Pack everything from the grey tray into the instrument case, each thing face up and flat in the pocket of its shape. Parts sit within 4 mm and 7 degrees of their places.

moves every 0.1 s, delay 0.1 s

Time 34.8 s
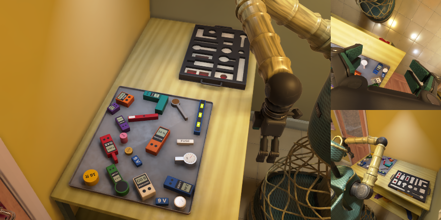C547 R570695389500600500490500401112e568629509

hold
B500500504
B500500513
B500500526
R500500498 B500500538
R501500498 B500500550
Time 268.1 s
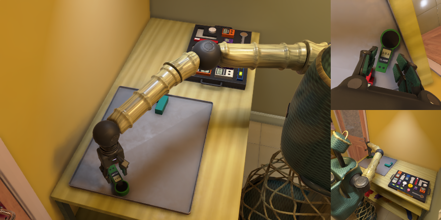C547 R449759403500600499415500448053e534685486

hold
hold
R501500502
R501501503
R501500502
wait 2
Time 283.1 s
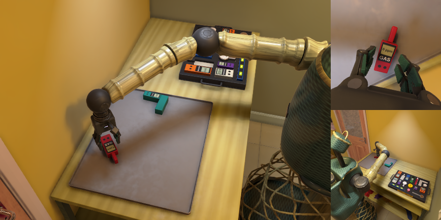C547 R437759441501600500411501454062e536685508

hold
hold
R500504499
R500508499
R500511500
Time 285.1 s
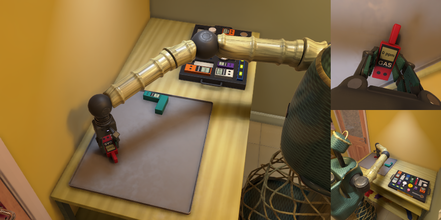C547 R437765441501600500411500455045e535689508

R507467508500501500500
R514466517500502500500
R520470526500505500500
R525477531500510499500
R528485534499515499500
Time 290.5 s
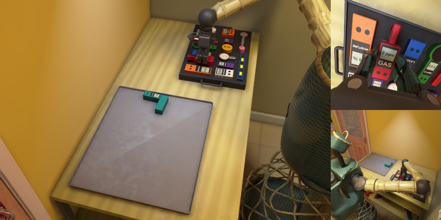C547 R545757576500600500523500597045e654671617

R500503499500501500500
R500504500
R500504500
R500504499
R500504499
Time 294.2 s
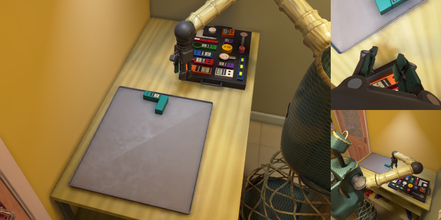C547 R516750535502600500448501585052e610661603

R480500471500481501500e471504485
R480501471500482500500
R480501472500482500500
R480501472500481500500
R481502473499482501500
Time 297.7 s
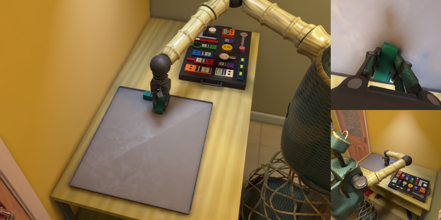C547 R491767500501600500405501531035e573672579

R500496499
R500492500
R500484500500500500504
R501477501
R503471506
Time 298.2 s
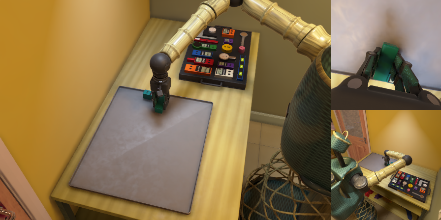C547 R491764500501600499405501531035e574670580

R506469514500501500500
R509473522500505500500
R511479529500510500500
R512485532500516500500
R513489534500520500500e526497519
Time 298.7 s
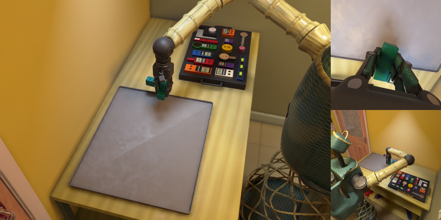C547 R495750509500600499408501538036e583662586

R514492535501522499500
R514495536501523499500
R514496536500524500500
R514497535500523500500
R514498536501523500500
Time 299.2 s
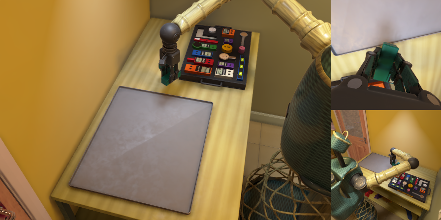C547 R502746528500600499431501572036e598660596

R513499536501523500500
R513499536500523500500
R514500536500523499500e527504514
R514499535500523499500
R514499535501523500500
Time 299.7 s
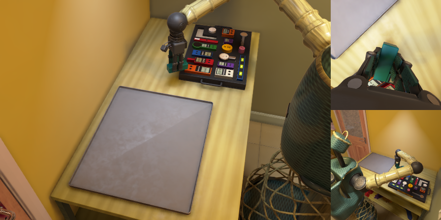C547 R509746548500600499468501595036e613661604

R514499535501522500500
R514499536501523500500
R513499536500523499500
R514499536500523499500
R514499535501523500500
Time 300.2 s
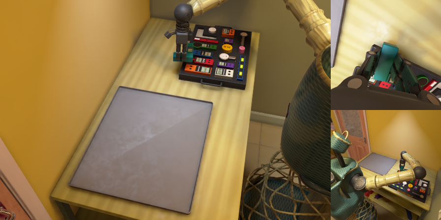C547 R517746568500600499511501599036e627662610

R514499536501523500500e524507508
R514499535500523500500
R514500536500523499500
R514499536501523499500
R513498535501523500500
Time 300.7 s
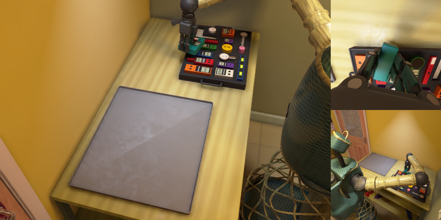C547 R524746588500600499552501585036e640665614

R514499535501523500500
R514499535500523500500
R513499536500523500500
R513499535501522499500
R514499535501523499500
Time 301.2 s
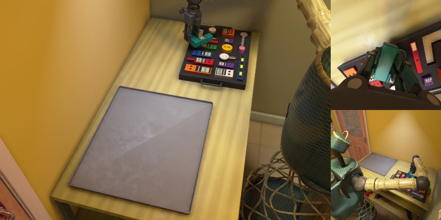C547 R531746608499600499584501555036e650667616

R514499535501523500500e515508503
R514500535500523500500
R514501535500523500500
R514501535500523499500
R514502535501523499500
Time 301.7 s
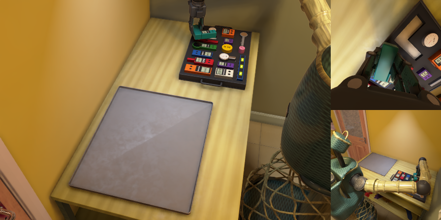C547 R539746627500600499599501514036e657670617

R513503534501521500500
R512505532501518500500
R511507528500513500500
R510509524500507500500
R507511518
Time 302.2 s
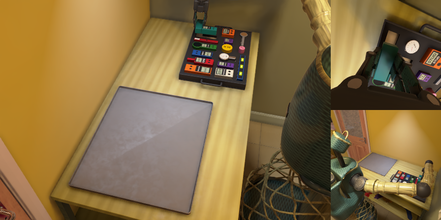C547 R546749645500600499598500479036e661672617

R505512512
R503512506
R501510502
R500506500
R499503498
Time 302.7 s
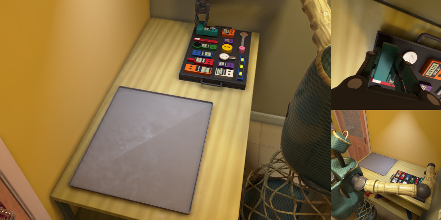C547 R548756652500600500597500477036e661674618

R500501498
hold
R500498499
hold
hold
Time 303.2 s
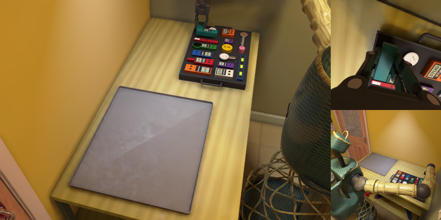C547 R548757652500600500597500477036e661674618

hold
R500500498500501499500
R499501497
R498503496501501499500
R499503497
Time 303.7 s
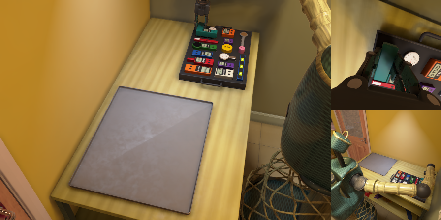C547 R548758651501600500597499476036e660674618

R500504498
R500504499
R500504500
R500504499
R500504499
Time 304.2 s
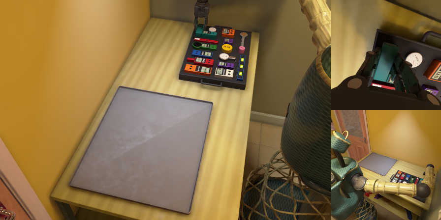C547 R548761651501600501597499476036e659675618

hold
hold
R500499499500500500510
R500500499500500500506
hold
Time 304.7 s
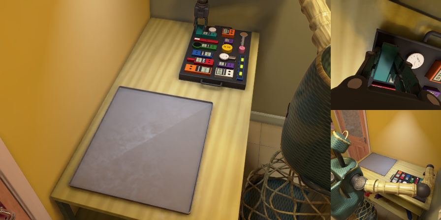C547 R548762651501600500597499476043e659675618

R501500499
hold
R500495499
R500489499
R500478499
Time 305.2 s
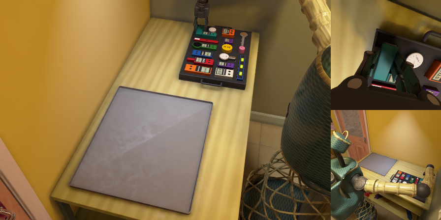C547 R548761651501600500597499476042e659675618

R500466499
R500456498
R501450496e508490498
R503448491e511491498
R506450487e511491498
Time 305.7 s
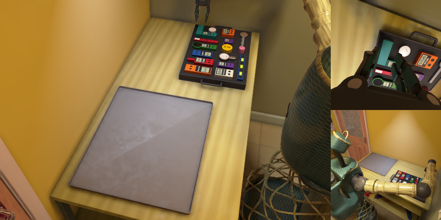C547 R548740650501600501597500476042e663670617

R510457479
R515468470
R518481466
R517492466
R514499470
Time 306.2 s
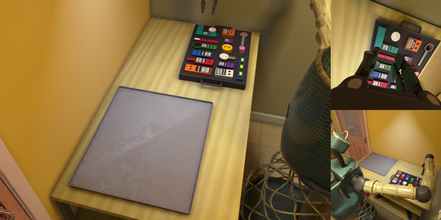C547 R555723636500600501597500476042e672668616

R512501476
R509501482
R505500488
R502501493
hold
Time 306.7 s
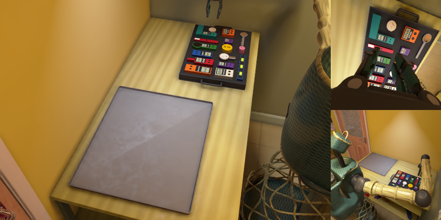C547 R560723627501600501597499476042e679671616

hold
R500499500
hold
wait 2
R500499498
hold
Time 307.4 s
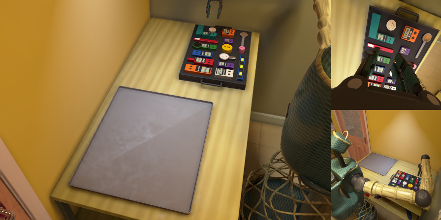C547 R560723626501600501597499476042e679671616

hold
hold
hold
hold
hold
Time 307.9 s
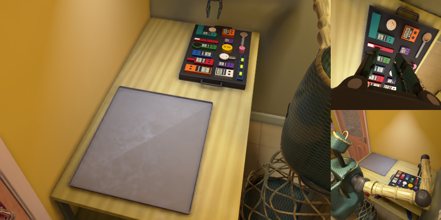C547 R560723626501600501597499476042e679671616

hold
hold
hold
hold
hold
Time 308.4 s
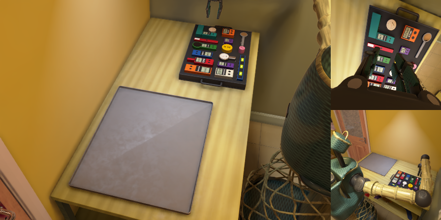C547 R560723626501600501597499476042e679671616

done
